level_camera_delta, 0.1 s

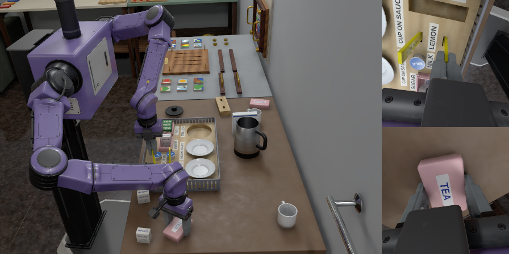R -86 918 809, 0 100 0, 85 0 -53, 57. L -180 823 1087, 4 100 -1, -100 4 2, 5. Base. Camera 937, -3 56 83, 100 5 0

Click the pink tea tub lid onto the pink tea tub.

R500500500500500500491 L500500501500500500522 B500500500
